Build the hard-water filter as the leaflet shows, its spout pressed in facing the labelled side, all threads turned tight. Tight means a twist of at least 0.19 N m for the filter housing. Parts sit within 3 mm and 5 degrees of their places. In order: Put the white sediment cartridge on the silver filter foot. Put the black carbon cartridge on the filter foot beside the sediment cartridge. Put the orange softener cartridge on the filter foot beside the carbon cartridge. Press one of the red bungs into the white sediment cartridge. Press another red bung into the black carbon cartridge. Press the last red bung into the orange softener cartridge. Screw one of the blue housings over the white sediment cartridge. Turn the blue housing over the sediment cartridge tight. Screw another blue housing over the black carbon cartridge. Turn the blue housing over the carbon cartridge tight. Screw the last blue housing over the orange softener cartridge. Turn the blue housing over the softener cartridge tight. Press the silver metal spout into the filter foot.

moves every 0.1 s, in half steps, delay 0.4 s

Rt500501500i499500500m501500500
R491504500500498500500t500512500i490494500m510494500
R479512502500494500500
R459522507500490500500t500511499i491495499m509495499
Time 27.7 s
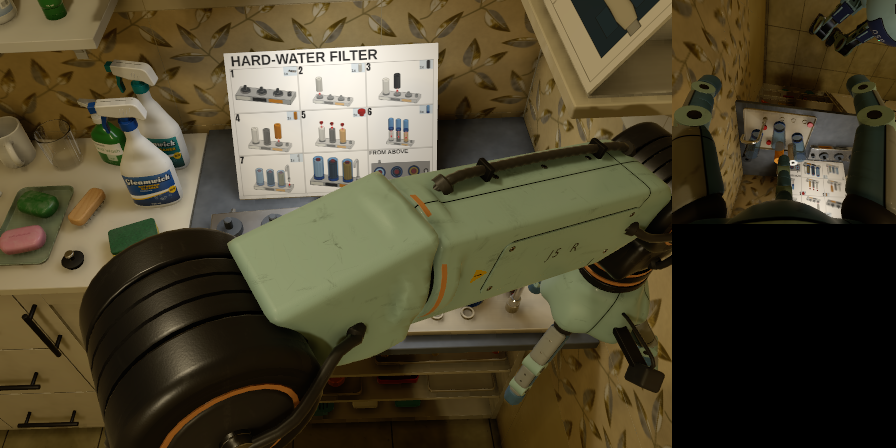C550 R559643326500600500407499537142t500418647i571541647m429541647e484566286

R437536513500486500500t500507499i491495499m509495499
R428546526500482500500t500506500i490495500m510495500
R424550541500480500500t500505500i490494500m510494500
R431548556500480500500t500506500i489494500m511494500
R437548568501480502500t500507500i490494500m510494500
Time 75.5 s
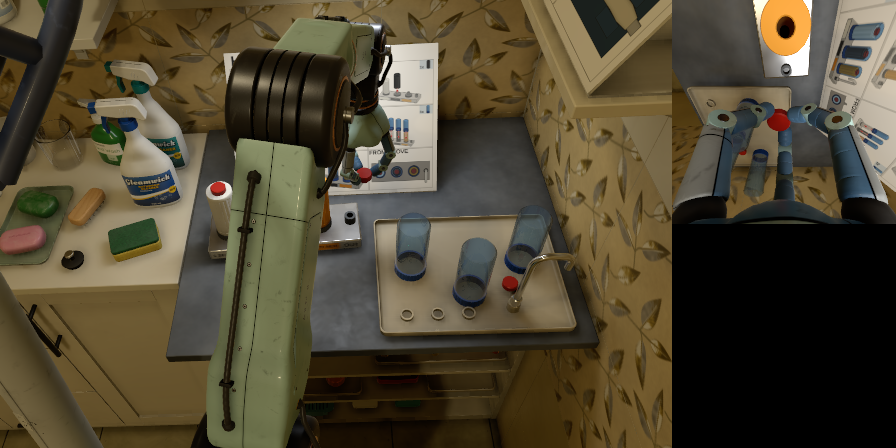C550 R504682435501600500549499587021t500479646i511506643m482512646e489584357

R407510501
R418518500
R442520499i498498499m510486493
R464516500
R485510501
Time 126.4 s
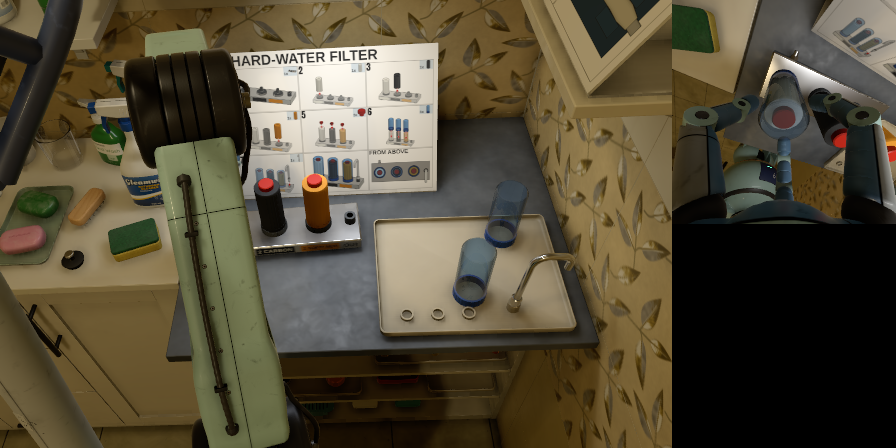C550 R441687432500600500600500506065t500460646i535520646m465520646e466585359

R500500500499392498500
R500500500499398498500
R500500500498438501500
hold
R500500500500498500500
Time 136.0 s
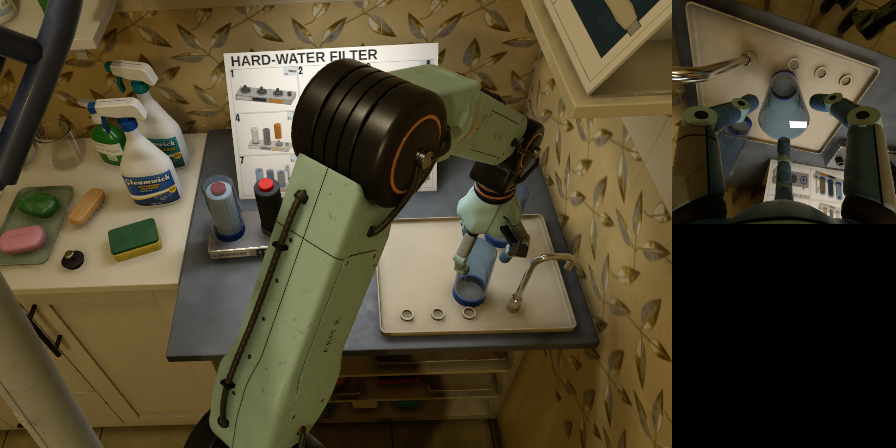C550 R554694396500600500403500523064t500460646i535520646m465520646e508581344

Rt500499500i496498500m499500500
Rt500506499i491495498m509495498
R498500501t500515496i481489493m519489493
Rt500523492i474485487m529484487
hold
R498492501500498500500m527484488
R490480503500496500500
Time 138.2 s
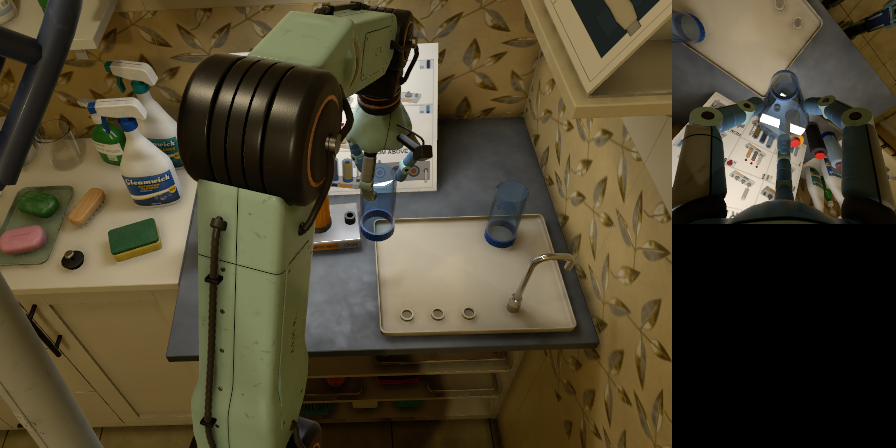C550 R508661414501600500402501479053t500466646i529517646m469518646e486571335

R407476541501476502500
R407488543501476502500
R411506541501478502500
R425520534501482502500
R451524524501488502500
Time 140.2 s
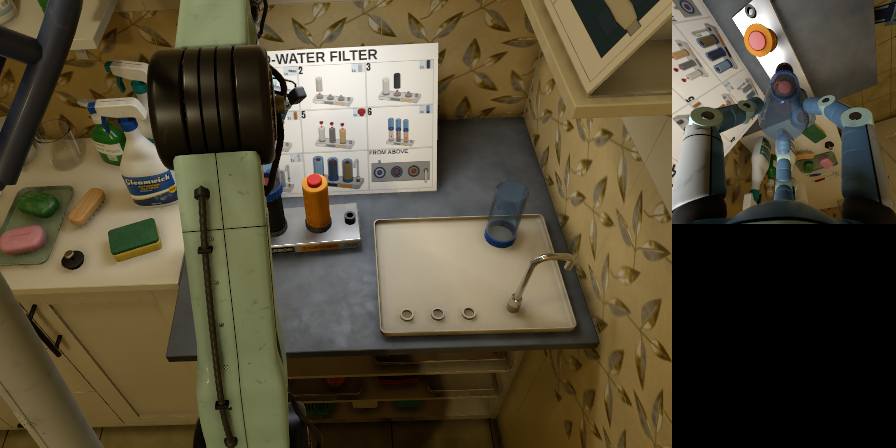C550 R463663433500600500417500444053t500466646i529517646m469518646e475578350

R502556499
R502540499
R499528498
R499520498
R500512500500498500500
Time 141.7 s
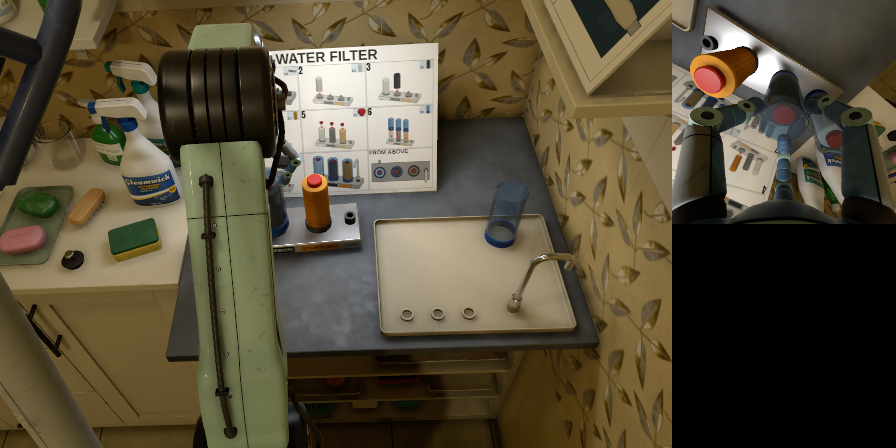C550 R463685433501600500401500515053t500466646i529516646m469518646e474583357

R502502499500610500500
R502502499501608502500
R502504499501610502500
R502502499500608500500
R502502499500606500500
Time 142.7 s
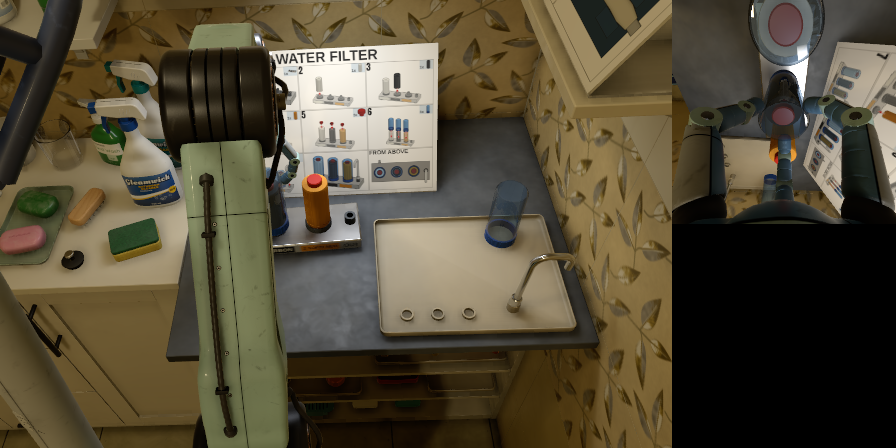C550 R463685433500600500551500586053t500466646i529516646m470518646e474583357

R501502497500608500500i474487489
R501504497500608500500
R501504497500610500500
R500502496500610500500
R500502496500610500500
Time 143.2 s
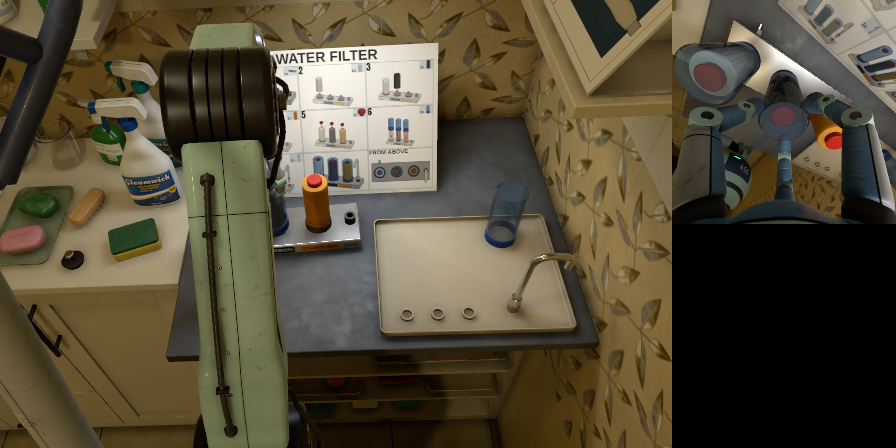C550 R463686433500600500600500500053t500466646i530516646m470518646e474583357

R499504498500600500500
R499502498500562500500
R499502498499520498500
R499502498499504498500
hold
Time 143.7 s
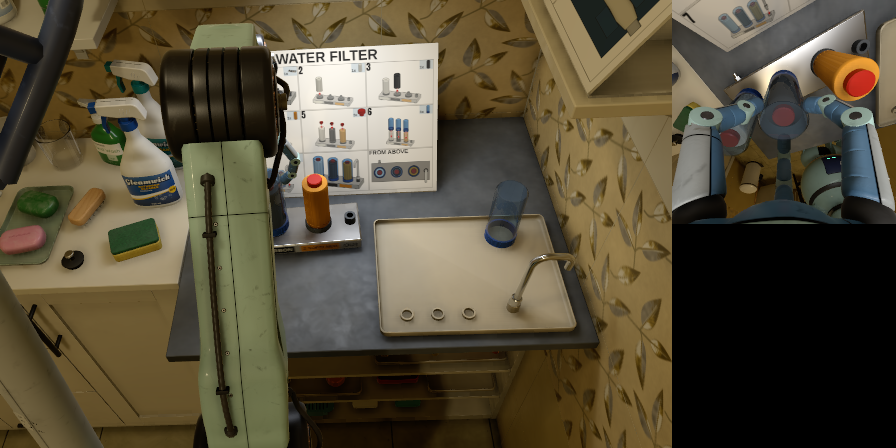C550 R463686433500600500544501410053t500466646i529516646m470518646e474583357

hold
R500500500500500500500
hold
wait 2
R499502498t500519494i478489492m521484491
R499502498500498500500t500508498i491495497m509493497
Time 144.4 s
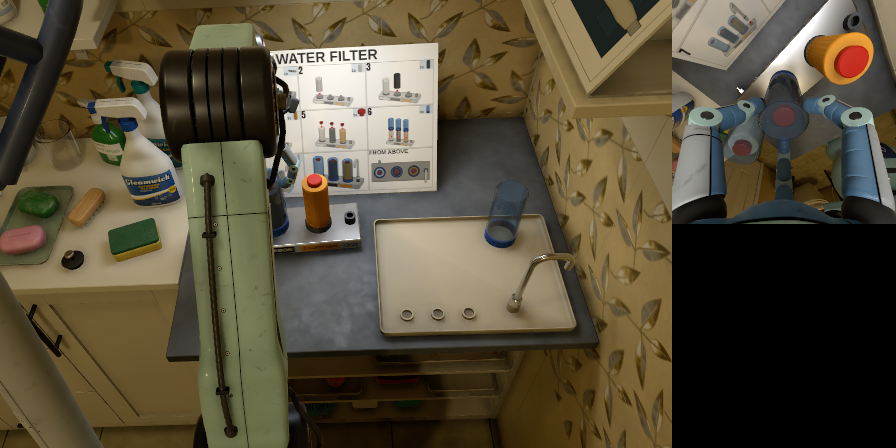C550 R463686433500600500535500406053t500465646i529517646m470517646e474583357

Rt500499500i501500500m499500500
R499502498500492500500t500497500i502501500m498502500
R497494499499454498500t500496500i504502500m496502500
R498486501497412499500t500497500i503502500m497502500
R499488503498394501500
R501496502500392500500i503501500
R502500499500390500500t500499500i502501500
R500500500500392500500i502501500
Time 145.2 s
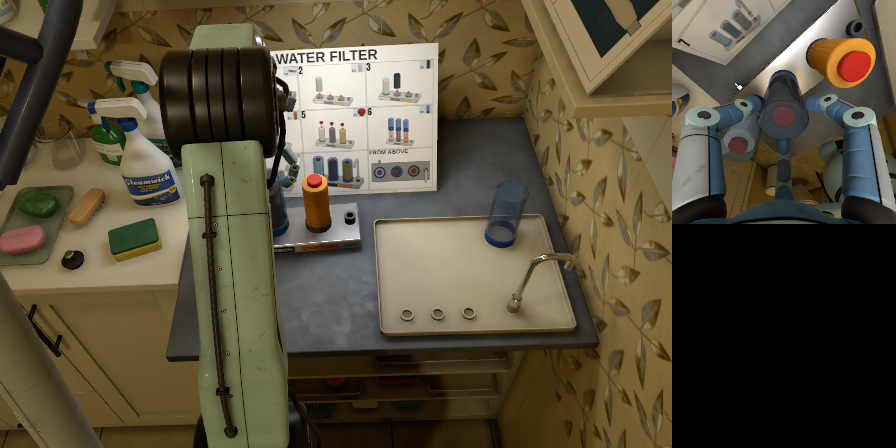C550 R463685433500600500549500413059t500462646i532518646m467519646e474583357

R500500500500392500500t500499500i501501500
R500500500500390500500
R500500500500388500500
R500500500500392500500
R500500500500390500500m499501501
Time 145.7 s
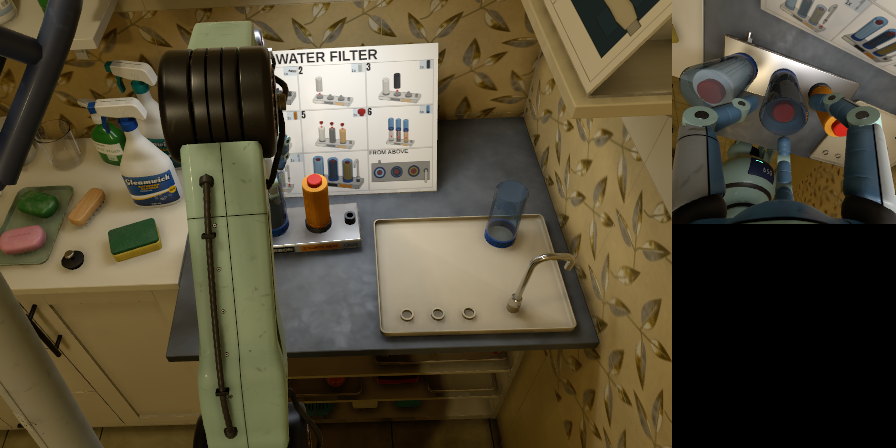C550 R463684433500600500600500497065t500460646i535520646m465520646e474582357

R500500500499392498500
R500500500499392498500
R500500500498388501500
R501500502498392501500
R501500502500392500500
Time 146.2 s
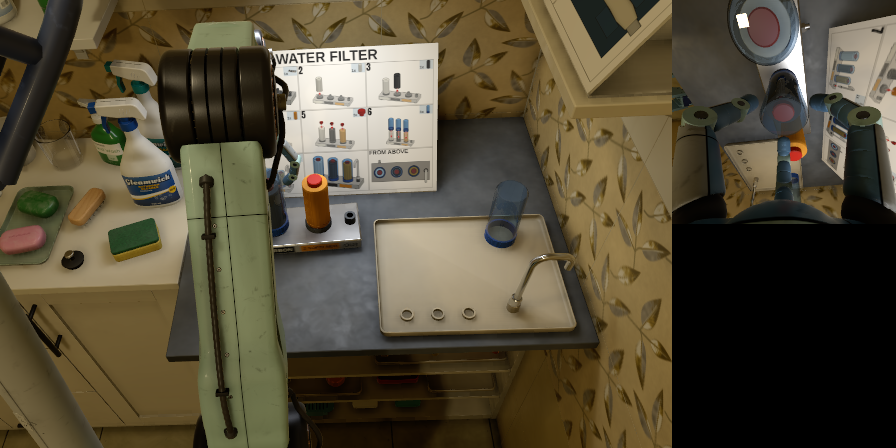C550 R463684433500600500552500585066t500459646i536520646m465520646e474582356

R500500500500390500500
R499500498499388498500
R500500500499390498500
R500500500500392500500
R500500500500392500500
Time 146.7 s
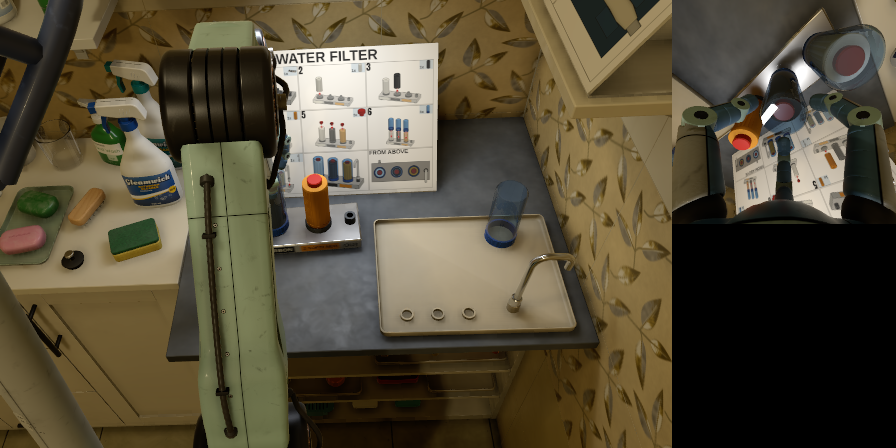C550 R463684433500600500453500588067t500459646i536520646m464521647e474582357

R500500500500392500500
R500500500500390500500
R500502500500392500500
R500500500499392498500
R500502500499392498500
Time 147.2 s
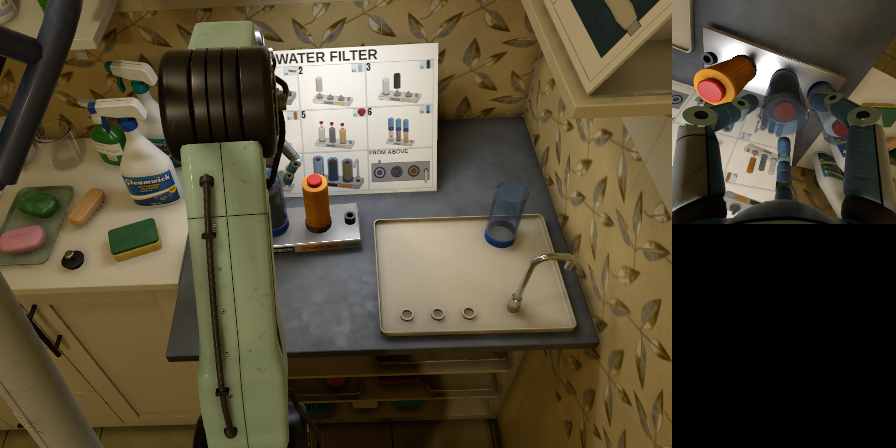C550 R463684433500600500400500503067t500459646i536520646m464521647e474582357

R500508500500392500500
R500514500500396500500
R500510500500436500500
R500504500500480500500
hold
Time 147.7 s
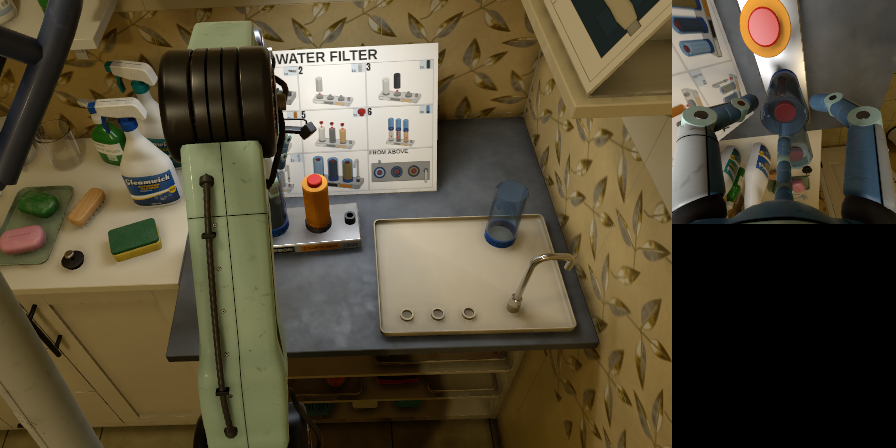C550 R463684433500600500447500415067t500459646i536520646m464521647e474583357

hold
Rt500504501i496498501m505497500
hold
Rt500504500i496498500
Rt500506500i495497500m505497500
R500500500500502500500t500506500i495497500m501500500
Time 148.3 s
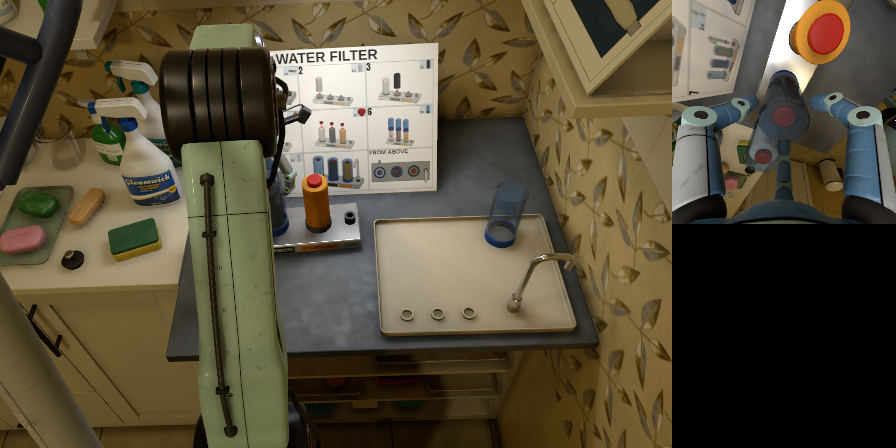C550 R463686433500600500494500400067t500459646i536520646m464521647e474583358

R500500500500510500500t500501500i499499500m502499500
R500500500500546500500t500508497i489494496m512493496
R500500500500586500500t500517494i478488491m523486491
R500500500500604500500t500523491i471484486m529482486
R500500500500608500500i472485487
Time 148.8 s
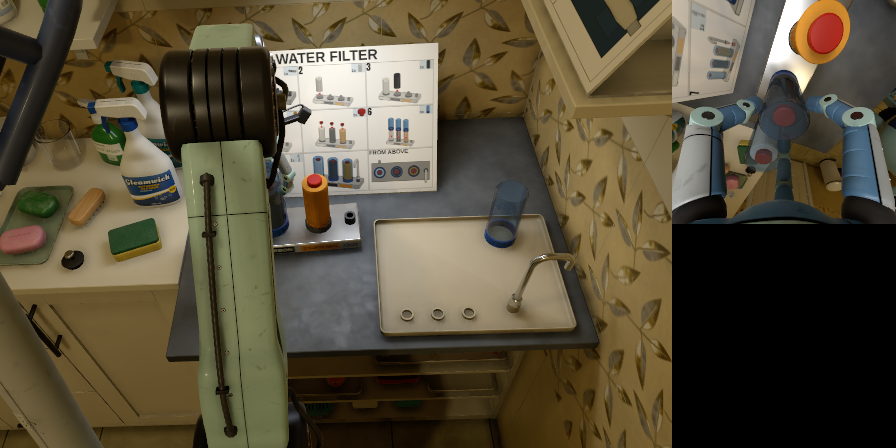C550 R463686433500600500493500400057t500465647i531518647m468519647e474583358

R500498500500610500500m527483487
R500498500502608499500t500521492
R500498500502610499500i472486487
R500498500501612502500
R500498500501610502500
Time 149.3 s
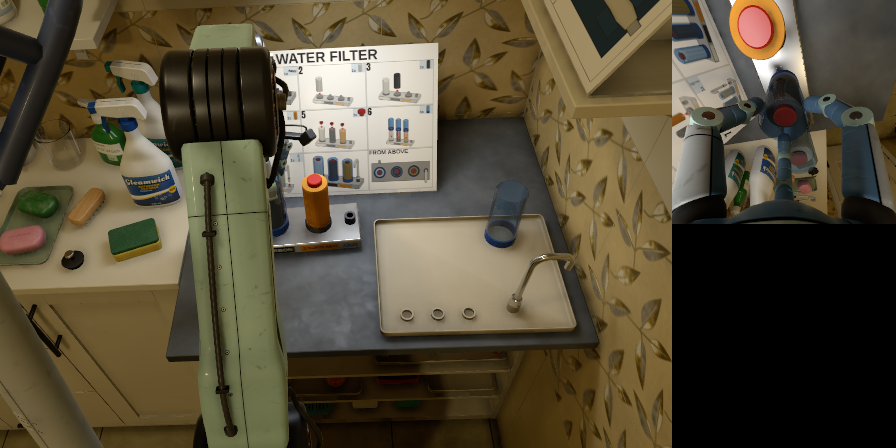C550 R463686433500600500420500440053t500466646i531516646m470518646e474583358

R500498500500608500500
R500498500500610500500
R500498500500610500500
R500498500500612500500
R500498500500610500500
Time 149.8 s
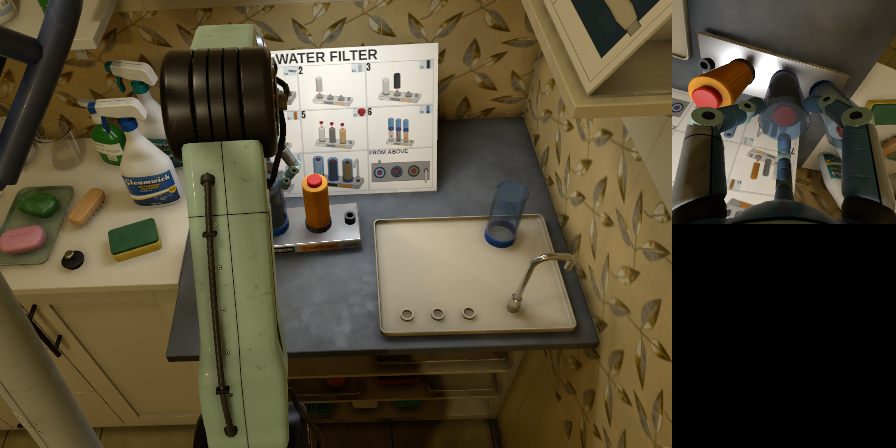C550 R463686433500600500404500529053t500466646i530517646m470518647e474583358

R500498500502608499500i471487487
R500498500502610499500
R500498500500610500500
R501498502500610500500
R501498502500610500500
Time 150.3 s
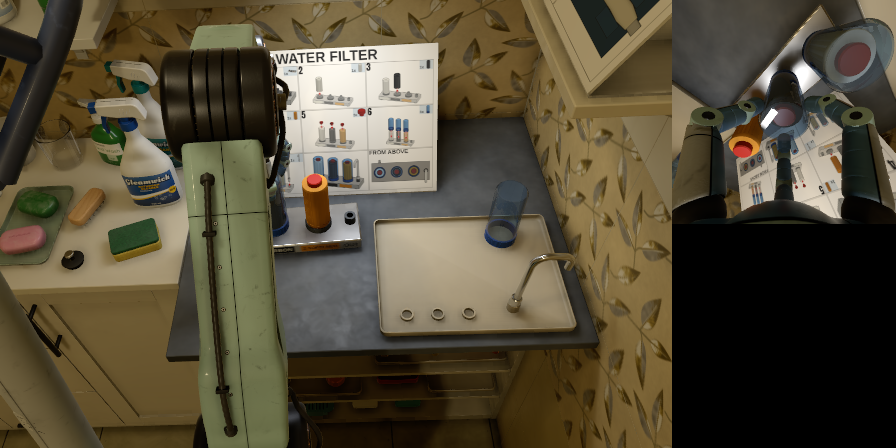C550 R463686433500600500477500597053t500466646i530517646m470518646e474583358

R500498500502610499500
R500498500502608499500
R502498499500610500500
R502498499500610500500
R502498499502612499500
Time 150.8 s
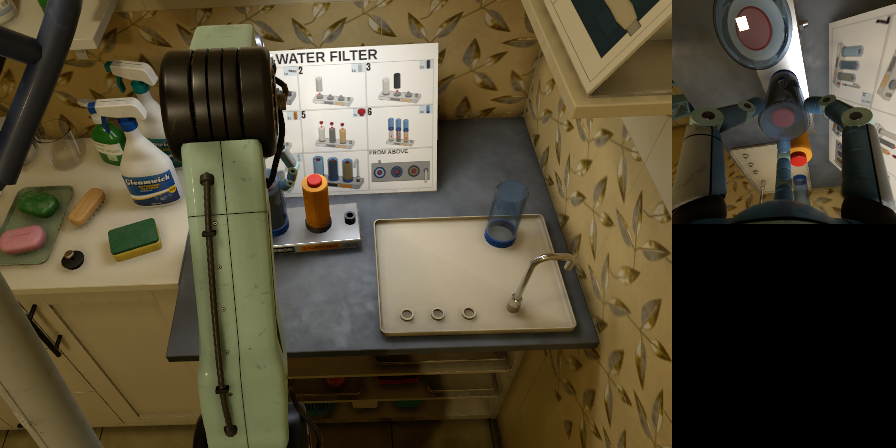C550 R463686433500600499574500568053t500466646i530517646m469517647e474583358

R502498499502608499500
R500498500500608500500
R500498500500610500500
R502498499500602500500
R502498499500564500500
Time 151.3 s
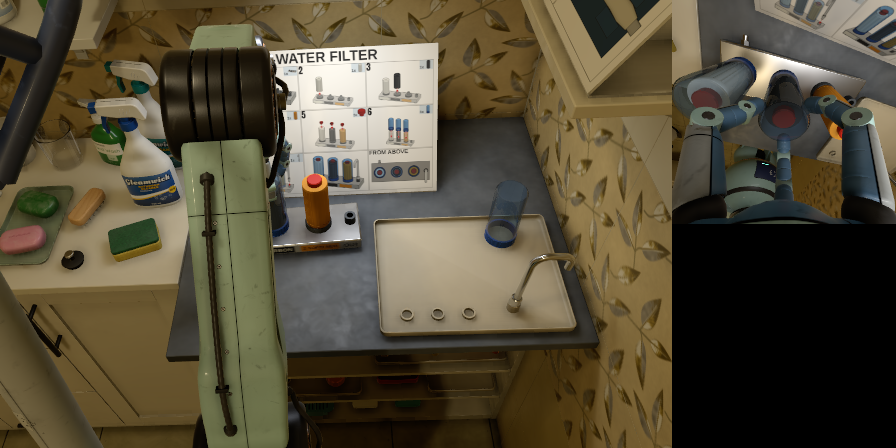C550 R463687433500600500592500461053t500466646i530517646m469517646e474583358

hold
hold
hold
Rt500511497i485493495m515492495
Rt500500501i500499500m501500500
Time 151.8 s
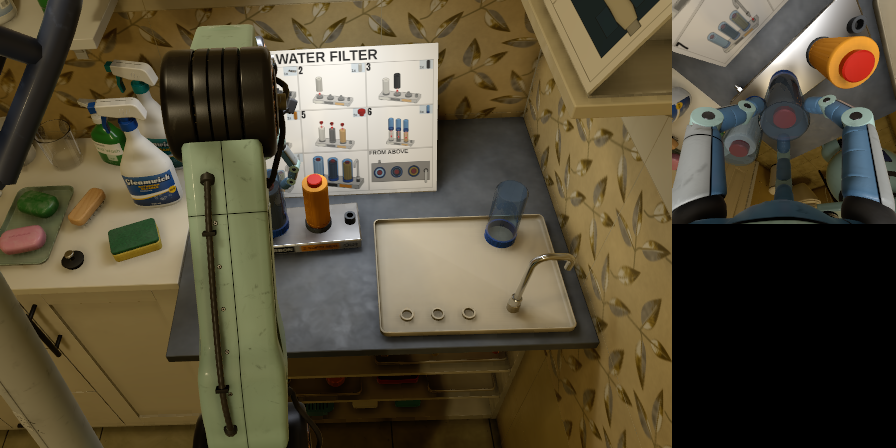C550 R463687433500600500535500406053t500466646i530517646m469517647e474583358

Rt500498500i502501500m498501500
R499496498500492500500t500496500i504502500m497502500
R500488500500454500500t500495499i505503500m496503500
R500480500500414500500t500494500
R500486500500396500500t500497500
R500496500500390500500
R500500500500390500500
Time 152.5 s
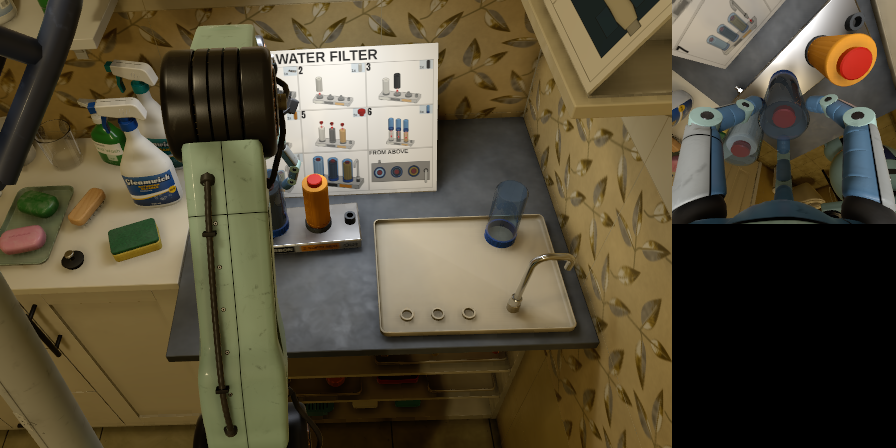C550 R463686433500600500538500407059t500463647i532518647m467518647e474583358

R500500500500390500500
R500500500500390500500
R500500500500392500500
R500500500499392498500
R500500500499390498500
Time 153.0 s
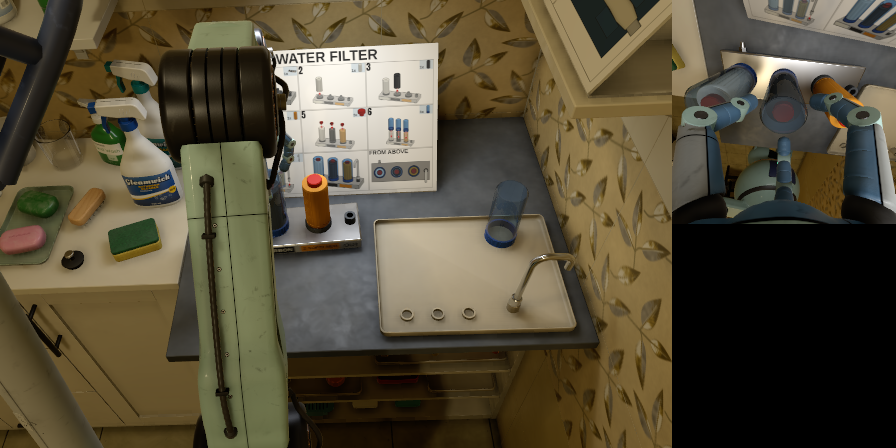C550 R463684433500600500599500487067t500458646i536520647m464521647e474582357

R500500500500390500500
R500500500498390501500
R500500500498392501500
R500500500500390500500
R500500500500388500500
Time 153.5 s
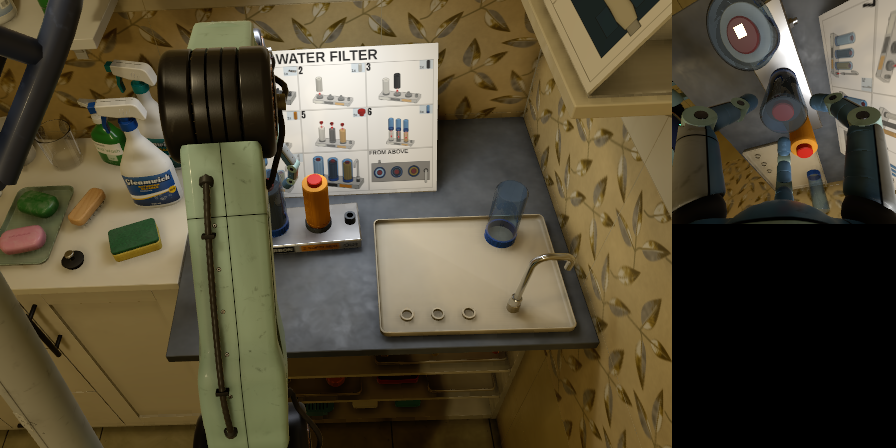C550 R463684433500600500569500572067t500458646i536521647m464521647e474582357

R500500500500390500500
R500500500500392500500
R500500500499392498500
R500500500499392498500
R500500500500390500500
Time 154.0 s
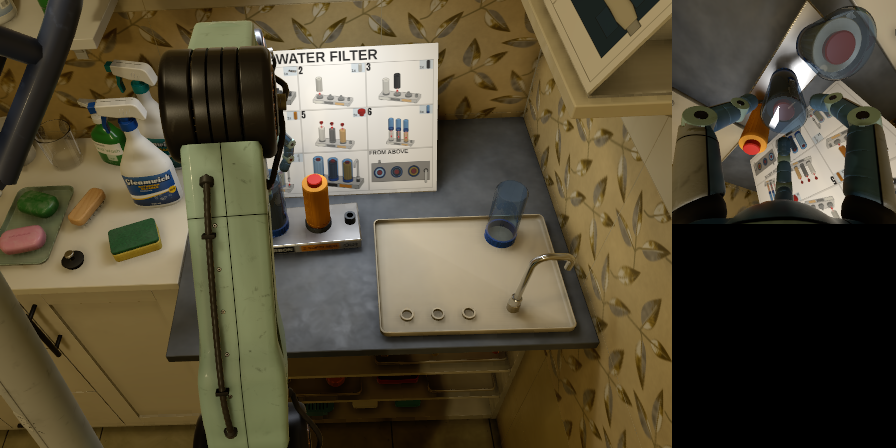C550 R463684433500600500471500596067t500458646i536521647m464521647e474582357

R500500500500390500500
R500500500500390500500
R500500500500392500500
R500500500500390500500
R500500500499390498500
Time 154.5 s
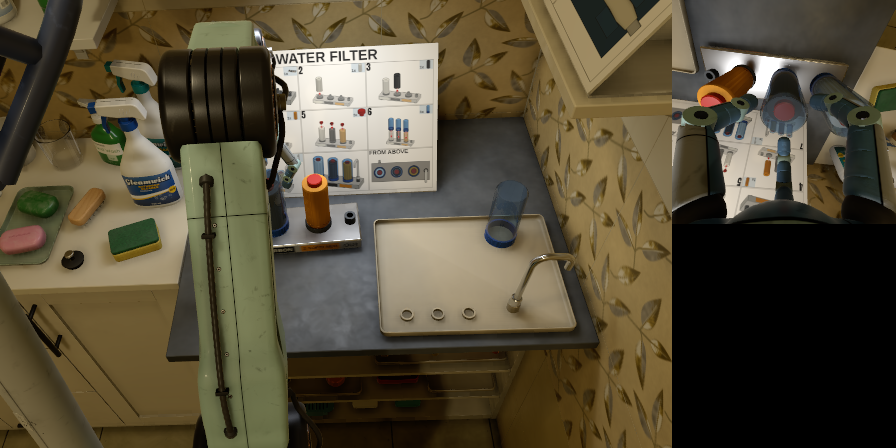C550 R463684433500600500401500513067t500458646i536521647m464521647e474582357

R500502500499390498500
R500512500500390500500
R500520500500398500500
R500514500500438500500
hold
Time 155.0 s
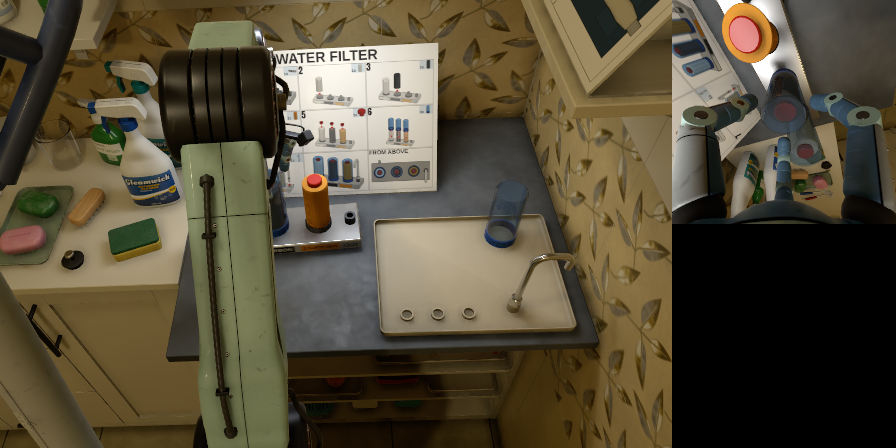C550 R463684433500600500431500428067t500458646i536521647m464521647e474582357

hold
R500500500500500500500
hold
Rt500505500i496498500m505497500
hold
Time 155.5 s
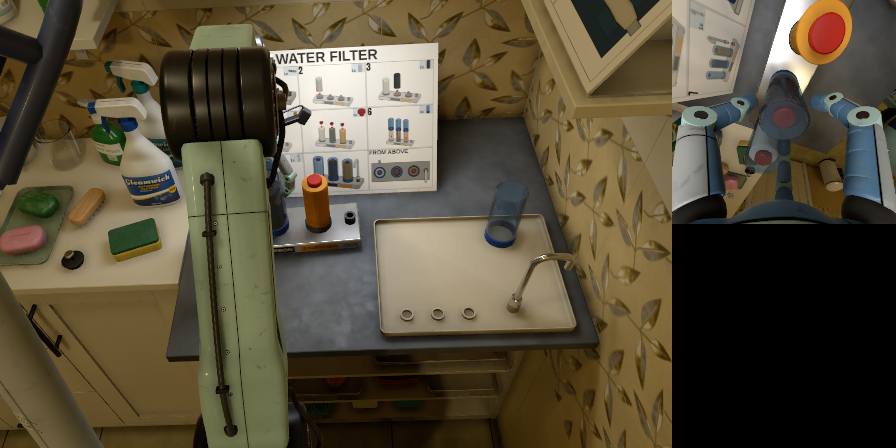C550 R463686433500600500494500400067t500458646i536521647m464521647e474583358

Rt500505500i496498500
R500500500500502500500t500505500i496498500m505497500
Rt500505500i496498500m502499500
Rt500501500i499500500
R500500500500508500500t500508498i489494497m512493496
R500500500500546500500t500517495i479488492m522487491
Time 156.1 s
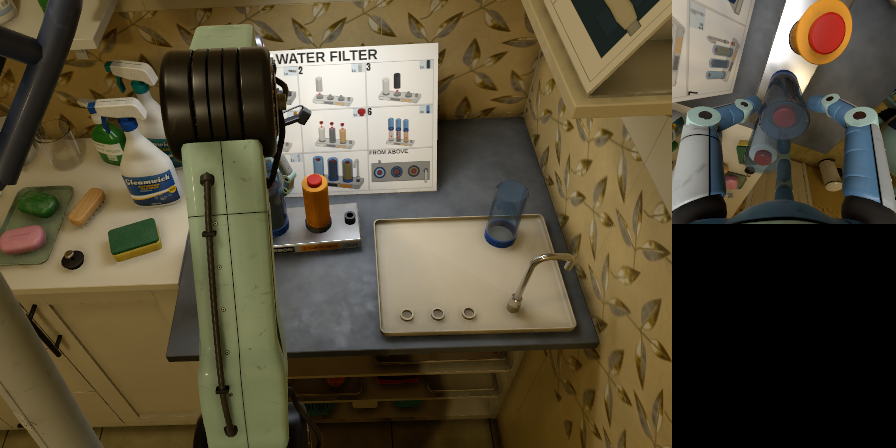C550 R463687433500600500494500400059t500463647i533519647m468519647e474583358

R500500500500586500500t500523491i472484487m529483486
R500500500500606500500m527484487
R500500500500610500500
R499500498500610500500t500521492
R499500498502608499500
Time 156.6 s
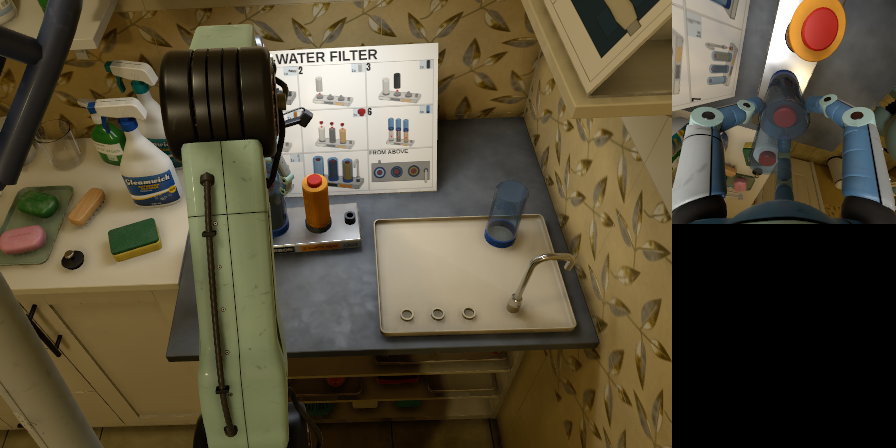C550 R463687433500600500479500402054t500465647i531517647m470518647e474583358

R499500498502608499500
R500500500501610502500
R500500500501612502500
R500500500500610500500
R500500500500610500500
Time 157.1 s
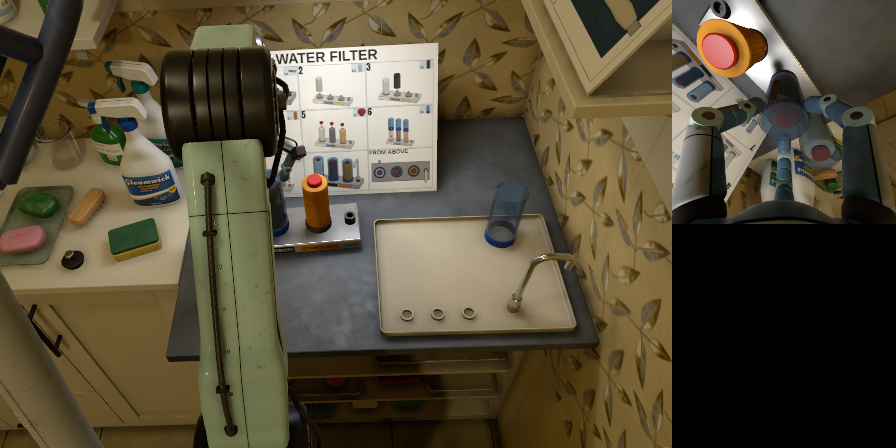C550 R463687433500600500403500477053t500466646i531517646m470518646e474583358

R500500500500608500500
R500500500500610500500i472486488m527483487
R498500501500608500500
R500500500502610499500
R500500500502610499500
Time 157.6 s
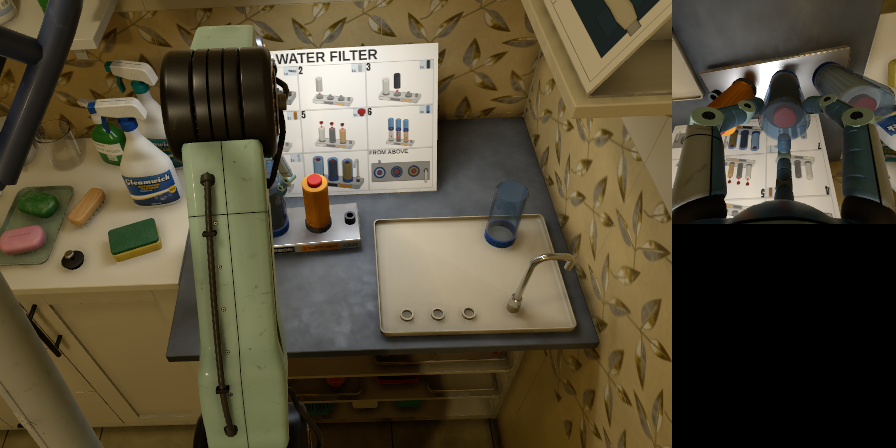C550 R463687433500600500425500566053t500466646i531517646m470518646e474583358

R500500500501610502500
R500500500501610502500
R500500500500610500500
R500500500500610500500
R500500500500610500500
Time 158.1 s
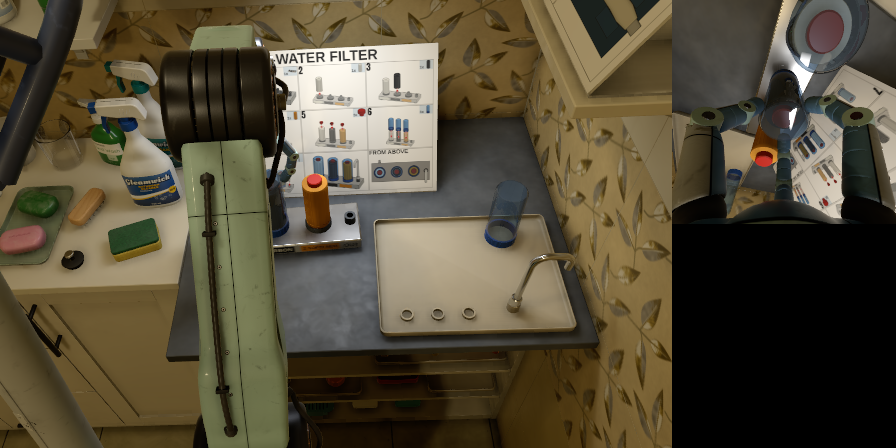C550 R463687433500600500519500598053t500466646i530517646m470517646e474583358

R500500500500610500500
R500500500500610500500
R500500500500610500500
R500500500500610500500
R500500500500610500500
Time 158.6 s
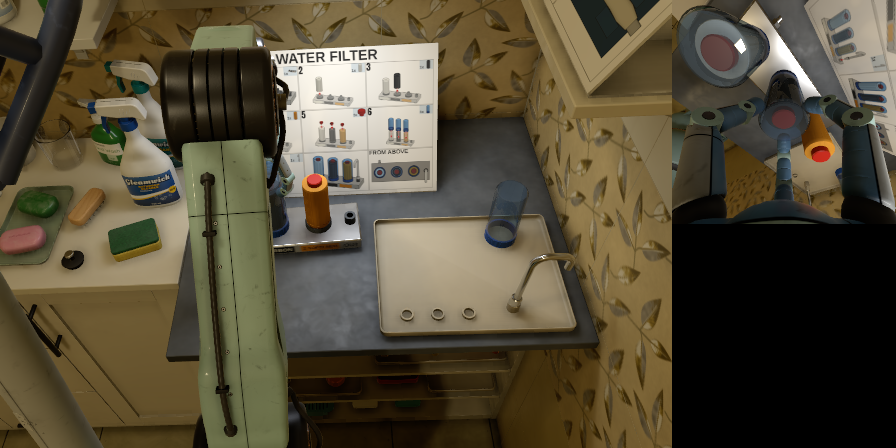C550 R463687433500600500595501532053t500466646i530517646m470517646e474583358

R500500500500610500500
R500500500500600500500
R500500500500562500500
R500498500499524498500
hold
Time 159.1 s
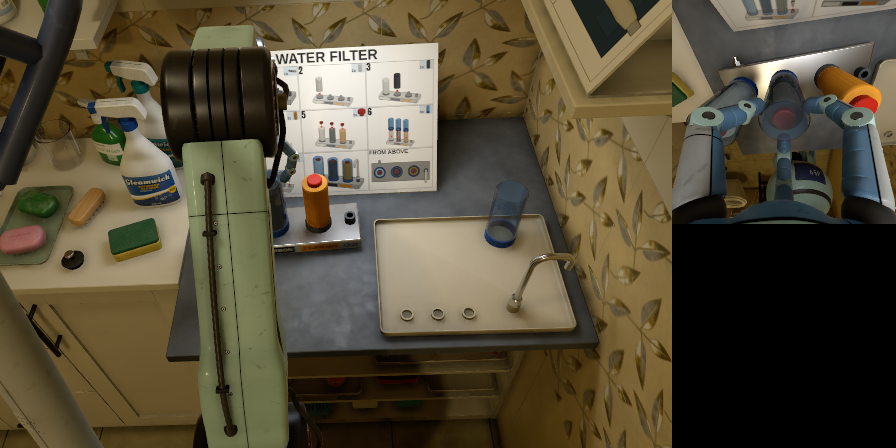C550 R463687433499600500575500434053t500466646i530517646m470517646e474583358

hold
hold
hold
hold
hold
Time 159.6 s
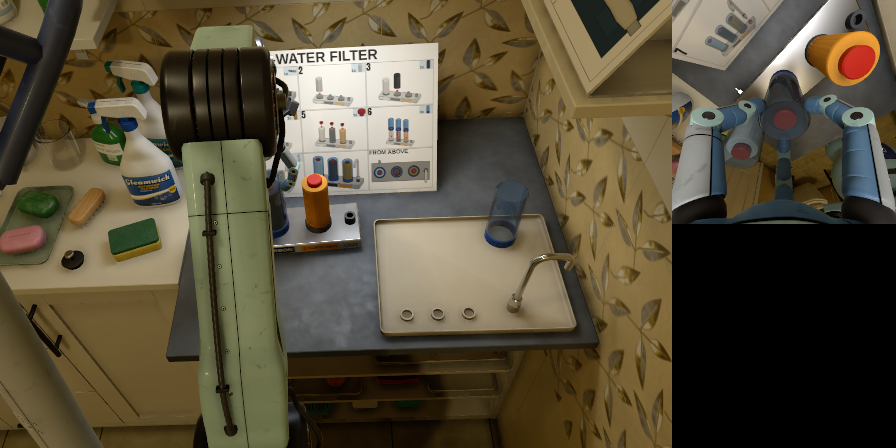C550 R463687433500600500535500406053t500466646i530518646m470517646e474584358

Ri473486488m527485487
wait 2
Rt500511496i485493495m515492495
Rt500499500i500499500m500499500
R502498499500498500500t500498500i502501500m498501500
R502496499500492500500t500496500i503502500m497502500
R500486500500456500500t500495500i505503500m496503500
R500480500500416500500t500495500i504502500m496503500
R500486500500398500500m498502500
R500496500500398500500t500499500
R500500500500396500500
R500500500500394500500
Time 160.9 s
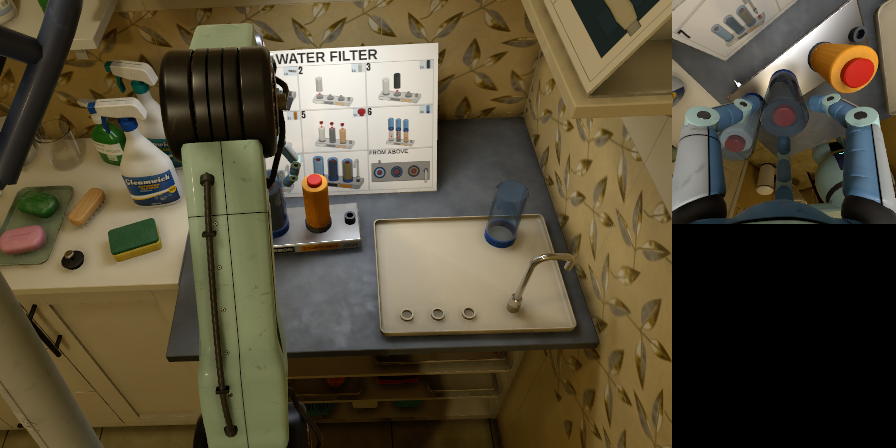C550 R463685433500600500556500417063t500461646i534520646m466520647e474583358

R500500500500396500500
R500500500500396500500
R500500500500396500500
R500500500499396498500
R500500500499396498500
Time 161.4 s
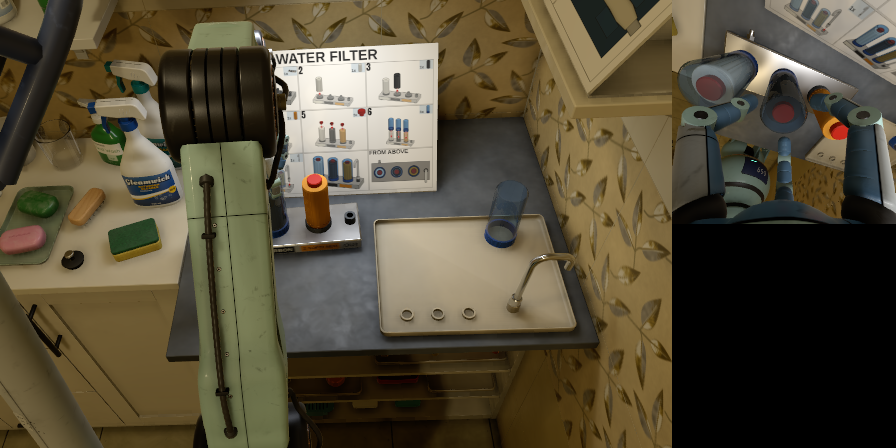C550 R463684433500600500599500512067t500459646i536520646m464521647e474582357

R500500500498396501500
R500500500498396501500
R500502500500394500500
R500512500500394500500
R500520500500402500500
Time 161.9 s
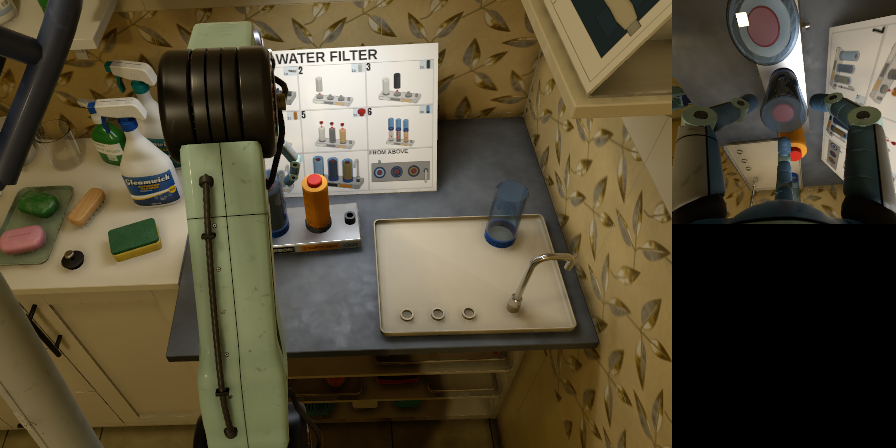C550 R463684433500600500552500585067t500459646i536520646m464521647e474582357

R500516500500440500500
R500506500499478498500
hold
hold
Rt500504500i496498500m504497500
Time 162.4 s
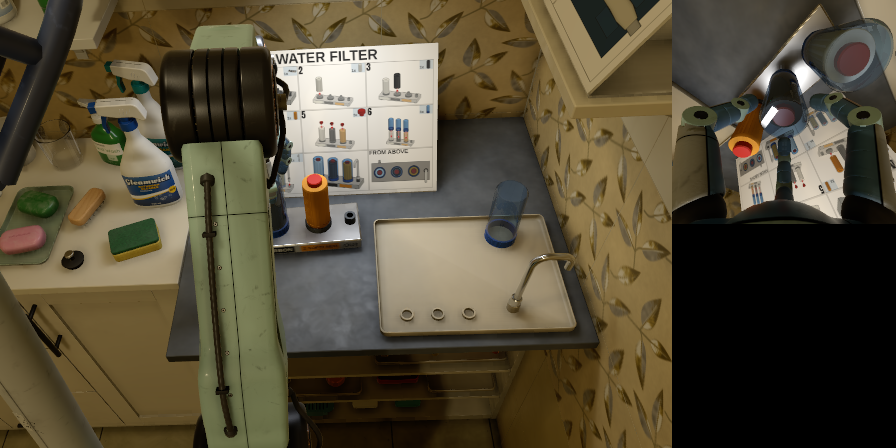C550 R463687433500600500462500593067t500459646i536520646m464521647e474583358

hold
Rt500504500i496498500m504497500
R500500500500502500500t500504500i496498500m504497500
Rt500505500i496498500m504497500
R500500500500508500500t500501500i500500501m501500500
R500500500501538502500t500507498i490494497m511494497
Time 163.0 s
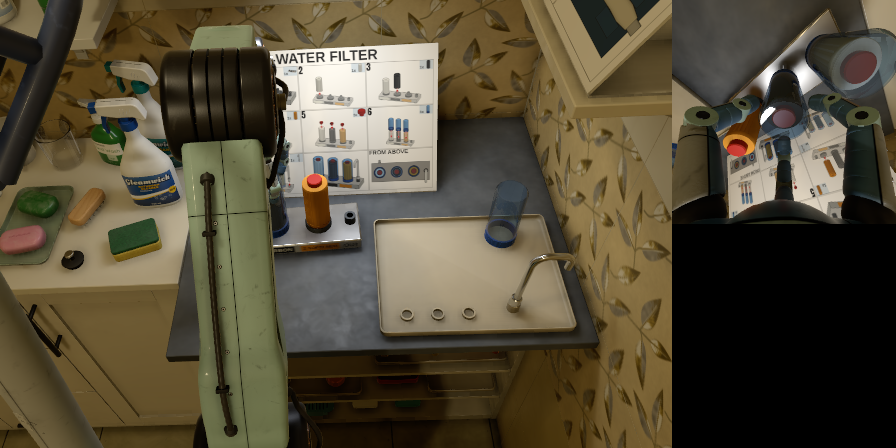C550 R463687433500600500459500591062t500461646i534519646m467519647e474583358

R500500500501570502500t500515495i479489492m521488492
R500500500500586500500t500522492i472485487m528483487
R500500500500588500500
R500500500500590500500
R500500500500592500500
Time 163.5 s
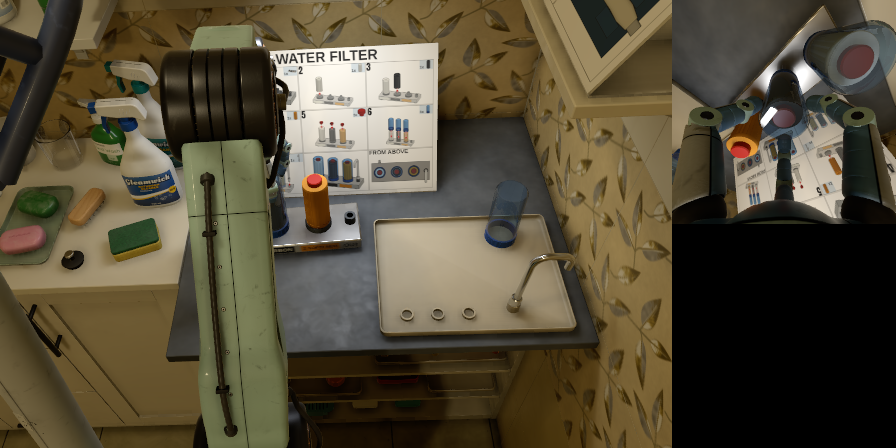C550 R463687433500600500471500596056t500464647i532518647m469519647e474583358

R500500500500590500500
R500498500500586500500
R500498500502564499500
R500500500502538499500
R500498500500528500500
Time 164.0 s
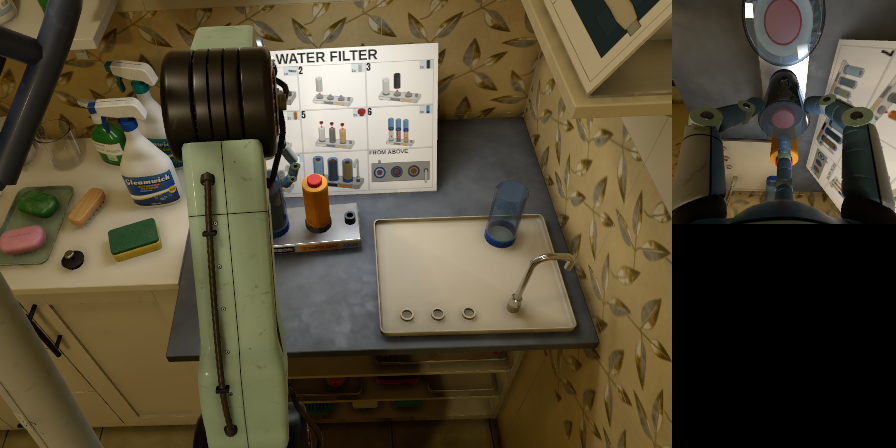C550 R463687433500600500552500585053t500466646i530517646m470518646e474584358

R500498500500526500500
R500498500501526502500
R500498500501526502500
R500498500500526500500
R500498500500528500500
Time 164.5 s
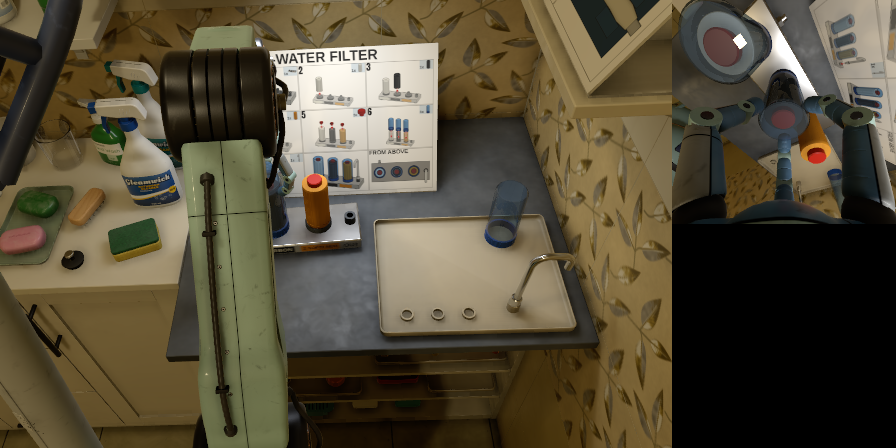C550 R463687433500600500589500546053t500466646i530517646m470518646e474584358

R500498500500528500500
R500498500502526499500i473487488m526483487
R500498500502526499500
R500498500500526500500
R500498500500526500500
